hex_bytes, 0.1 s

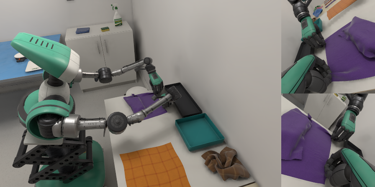R 110 789 829, 0 100 0, -15 0 99, 0, tips 17 49 118, 20 58 123, 4 60 122, -13 61 122, -28 63 109. L 55 789 994, -1 100 0, -48 0 88, 0, tips 16 -48 118, 20 -59 124, 4 -59 122, -12 -61 121, -28 -63 109. Base. Camera 802, -3 63 78, 100 5 0

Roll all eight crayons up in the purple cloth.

801813804800800800FFF7FF7E38068008008008008008008007F18008007F48008037EC7FA800800800FFF7FF7F18048008008008008137FC800811800800800800800800800
